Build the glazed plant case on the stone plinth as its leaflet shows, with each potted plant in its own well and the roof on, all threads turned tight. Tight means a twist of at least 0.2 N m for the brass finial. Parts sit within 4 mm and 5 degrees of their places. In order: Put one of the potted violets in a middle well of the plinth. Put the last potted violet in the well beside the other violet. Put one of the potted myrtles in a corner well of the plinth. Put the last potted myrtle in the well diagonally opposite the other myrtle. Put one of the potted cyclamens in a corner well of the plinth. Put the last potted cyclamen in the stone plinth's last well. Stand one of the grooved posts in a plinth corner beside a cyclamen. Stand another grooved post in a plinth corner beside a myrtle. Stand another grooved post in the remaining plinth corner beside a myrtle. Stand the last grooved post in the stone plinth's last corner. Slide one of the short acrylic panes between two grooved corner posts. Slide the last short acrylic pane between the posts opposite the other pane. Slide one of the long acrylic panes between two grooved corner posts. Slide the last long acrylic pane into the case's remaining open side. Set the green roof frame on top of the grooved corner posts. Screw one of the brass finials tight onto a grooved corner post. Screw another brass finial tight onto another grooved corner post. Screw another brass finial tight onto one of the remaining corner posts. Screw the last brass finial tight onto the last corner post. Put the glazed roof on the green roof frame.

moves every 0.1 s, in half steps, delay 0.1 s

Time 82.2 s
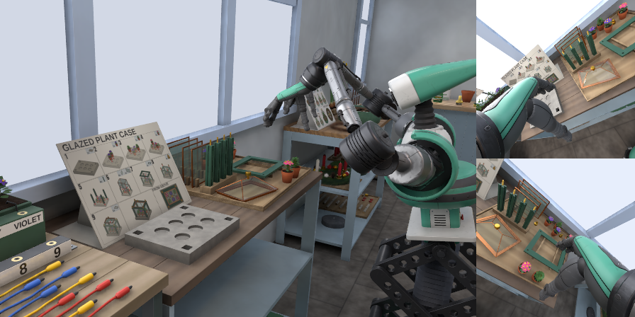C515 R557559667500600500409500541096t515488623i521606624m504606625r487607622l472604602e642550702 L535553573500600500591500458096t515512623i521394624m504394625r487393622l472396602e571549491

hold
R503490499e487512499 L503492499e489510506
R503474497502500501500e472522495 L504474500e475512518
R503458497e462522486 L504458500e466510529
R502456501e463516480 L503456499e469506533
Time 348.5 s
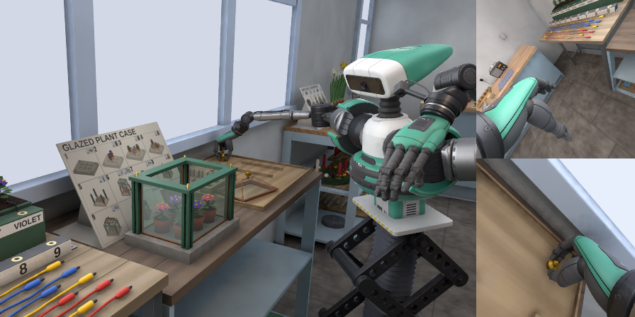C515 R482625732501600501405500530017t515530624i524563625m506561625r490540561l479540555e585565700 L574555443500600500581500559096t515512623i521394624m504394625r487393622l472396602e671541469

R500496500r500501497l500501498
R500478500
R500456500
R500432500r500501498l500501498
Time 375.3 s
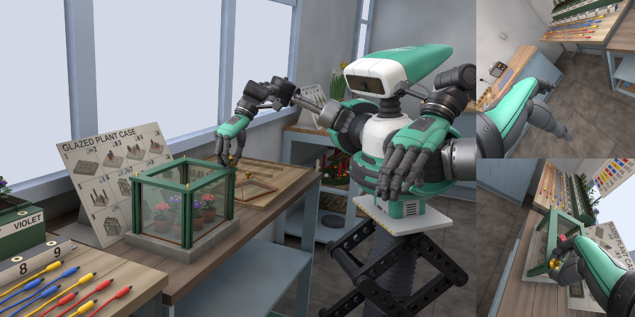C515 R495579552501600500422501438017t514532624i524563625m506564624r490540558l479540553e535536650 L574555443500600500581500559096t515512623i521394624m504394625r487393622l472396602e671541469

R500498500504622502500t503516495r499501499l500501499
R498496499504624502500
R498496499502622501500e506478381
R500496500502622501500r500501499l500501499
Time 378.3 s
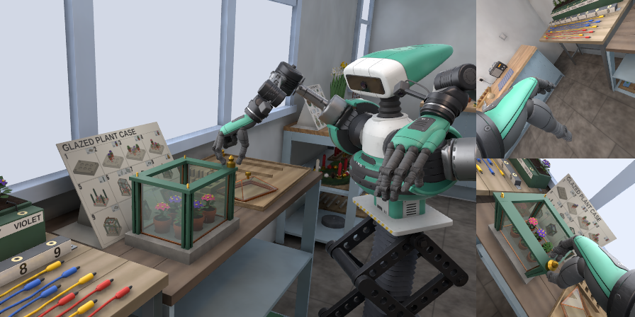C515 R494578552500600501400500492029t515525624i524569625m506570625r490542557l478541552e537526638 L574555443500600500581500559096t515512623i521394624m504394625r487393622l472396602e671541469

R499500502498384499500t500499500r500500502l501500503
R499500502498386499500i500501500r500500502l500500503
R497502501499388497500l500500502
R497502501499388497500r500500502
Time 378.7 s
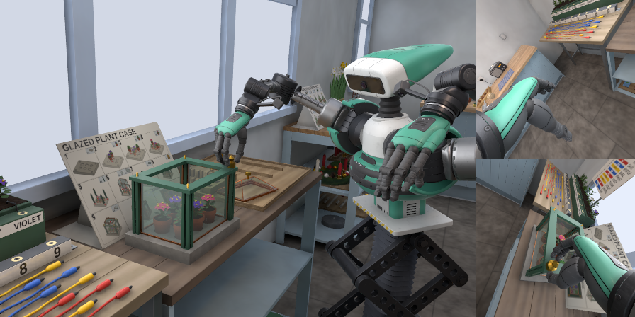C515 R495578552500600502436501423031t514524624i524570625m506570625r490541562l478540557e535536652 L574555443500600500581500559096t515512623i521394624m504394625r487393622l472396602e671541469

R498502499499386497500r500500502e473556465
R498502499497384497500r500500502l501500501
R499500497499382497500r500500502
R501502498499382497500e480518392
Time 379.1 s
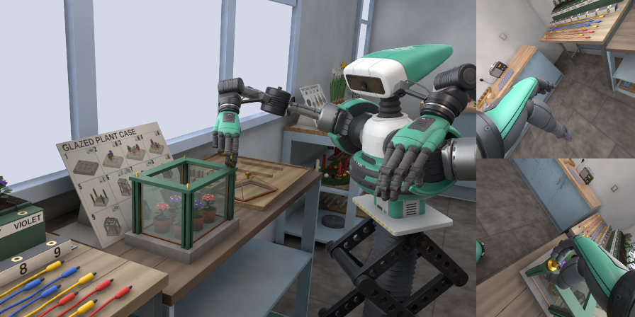C515 R494578552499600501509501400031t514524624i524570625m506570625r490541565l479540558e531548646 L574555443500600500581500559096t515512623i521394624m504394625r487393622l472396602e671541469

R503504499501382498500l500499501e491498375
R503506499501384498500
R503504499501418498500
R503502499501462498500
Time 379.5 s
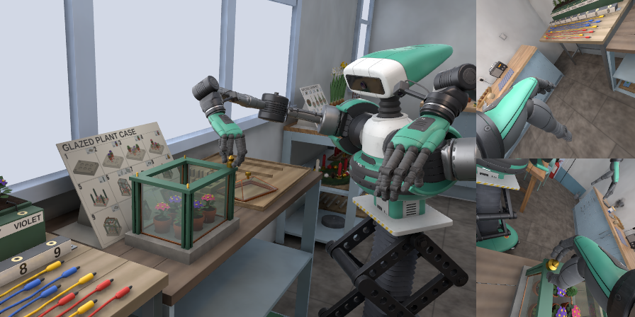C515 R494578552499600499578500437031t514524624i524570625m506570625r490541566l479539560e528549623 L574555443500600500581500559096t515512623i521394624m504394625r487393622l472396602e671541469

R501500503503492499500
hold
hold
hold
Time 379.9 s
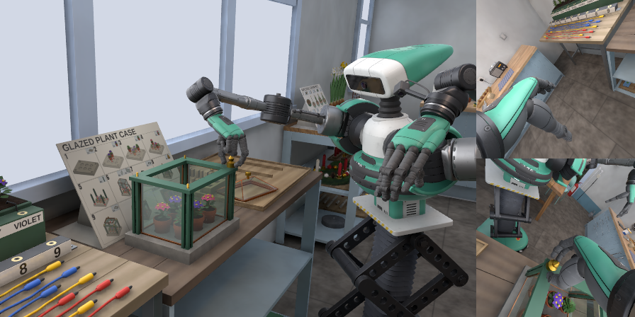C515 R494579552500600499587499451031t514524624i524570625m506570625r490541566l479539560e529549616 L574555443500600500581500559096t515512623i521394624m504394625r487393622l472396602e671541469

hold
R500502500
R500502500
hold
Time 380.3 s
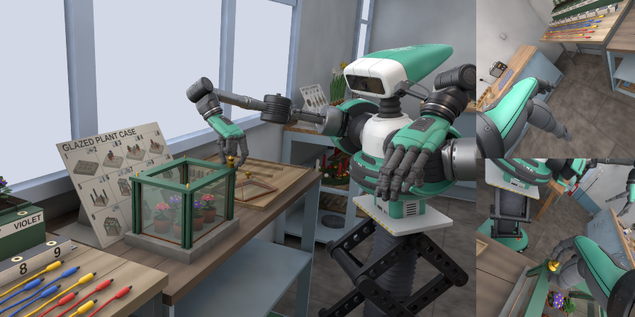C515 R494579552500600500587500451031t514524624i524570625m506570625r490541566l479539560e529549616 L574555443500600500581500559096t515512623i521394624m504394625r487393622l472396602e671541469

hold
R500500500500502500500t501501500i500499500m500499500
R500500500500504500500t501505500i500495500m500495500
R500500500500510500500
R500498500500518500500t500504500i500495500m500495500e497496527
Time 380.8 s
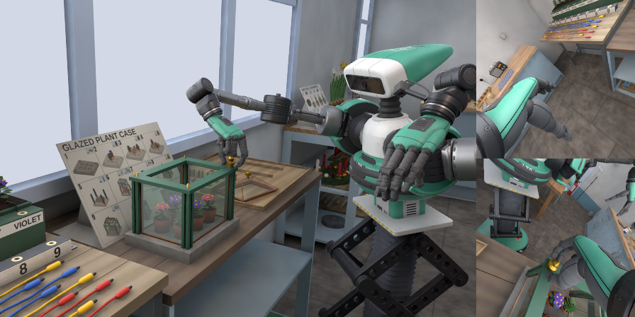C515 R494579552500600500587500450028t515525624i524569625m506568625r490541566l479539560e529549616 L574555443500600500581500559096t515512623i521394624m504394625r487393622l472396602e671541469

R499498502500536500500t500503500i500495500m500495500
R499500502499554502500t500504500
R499500502499582502500t500504499i499498499m500499499e499502606
R501500503500606500500t502511497i499496498m500497498r500500498l500501498
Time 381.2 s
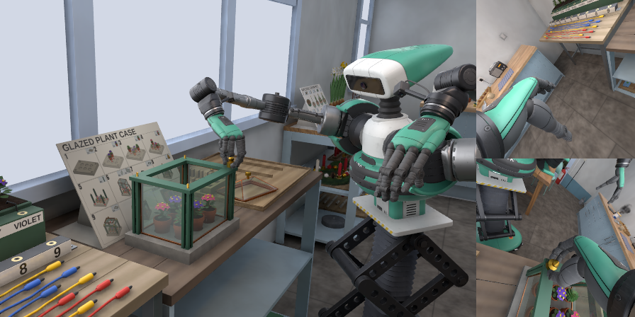C515 R494579551500600500573500432020t515528625i524564626m506562626r490541566l479539560e528549625 L574555443500600500581500559096t515512623i521394624m504394625r487393622l472396602e671541469

R501498503498620499500t503518494i498492497m500493496r500500497l501500497e520478619
R502498501497620501500t503518494i498491497r500500497l501500497
R503498499497618501500t503518494i498490497m499491497r500500497l501501497
R503498499497614501500i499489497r500500497l501500497
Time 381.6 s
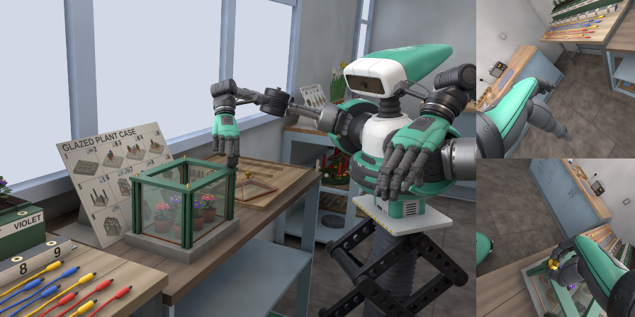C515 R494579552500600501505501400017t514531624i524564625m506562624r490540563l479539557e531546647 L574555443500600500581500559096t515512623i521394624m504394625r487393622l472396602e671541469

R501498498497612501500r500500497l500500498e529432519
R501498498499610502500r500500497l500500498
R501498498499612502500
R501498498501618503500m501494498r500501497l500501498e515432437
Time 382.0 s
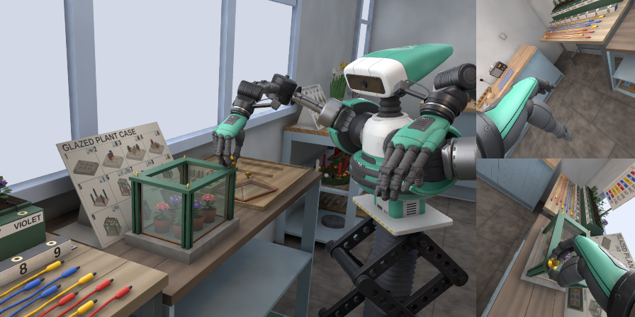C515 R494579552501600500434501425016t514531624i525564625m505561624r490540559l479540554e537534652 L574555443500600500581500559096t515512623i521394624m504394625r487393622l472396602e671540469

R498498499502622501500
R498498499502622501500e512448394
R498498499502622501500m500493497r499501499l500501499
R499498497502622501500
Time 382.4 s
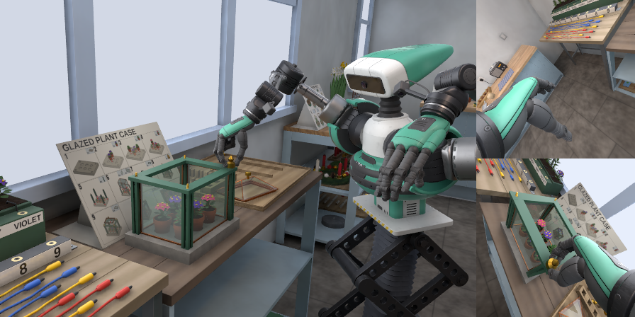C515 R494580552501600500400501496016t514531624i525563625m506561625r491541557l479540552e539523637 L574555443500600500581500559096t515512623i521394624m504394625r487393622l472396602e671541469

R501498498502624501500e507502379
R501498498502622501500
R501498498504594502500
R501498498503548499500
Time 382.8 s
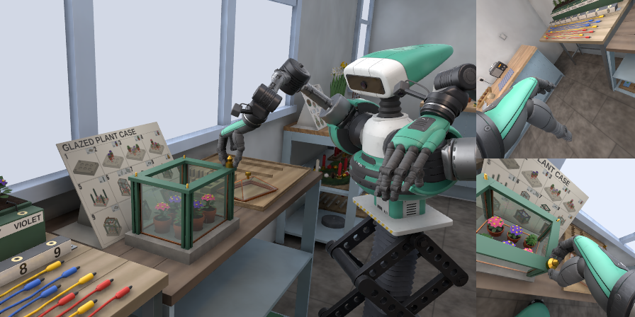C515 R494580552501600499430501572016t514531624i525563625m506561625r490542556l478541551e540522615 L574555443500600500581500559096t515512623i521394624m504394625r487393622l472396602e671541469

Rt505517495i497489497r500501499
R499498502500502500500
Rt504511497i498492497m500496498
R500498500t502508498i499494498m500498499
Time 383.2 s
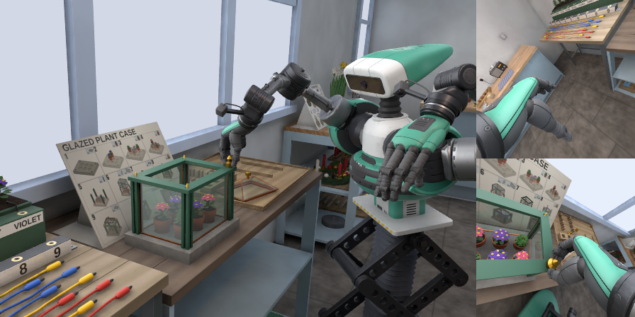C515 R494580552501600500447500585016t516531624i524564626m506561625r490542556l478541551e540524609 L574555443500600500581500559096t515512623i521394624m504394625r487393622l472396602e671541469

R501498498500498500500t500503500i500498500m500499500
R500496500500492500500t499500500i500501500m500501500
R500496500500480500500t499499500m500501500
R500496500500460500500t500498500i500501500m500502500e504480532
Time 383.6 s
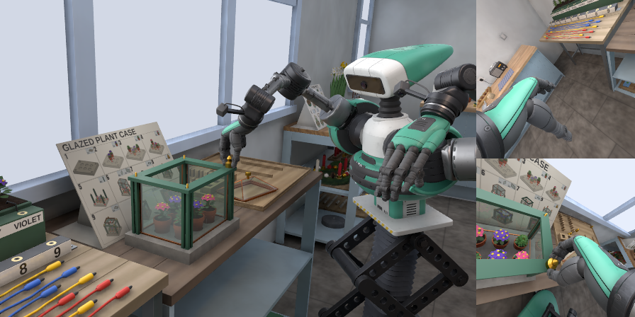C515 R494579552500600500445500584019t516530624i525565626m506562625r490543556l478541551e540524609 L574555443500600500581500559096t515512623i521394624m504394625r487393622l472396602e671541469

R500496500500426500500i500502500m500502500
R499494502500394500500t500495500i500505500m500507500r500499502l500499502
R501496503500378500500i499504500r500499504l500499503e494494619
R501498503498374499500t500496500r500497504
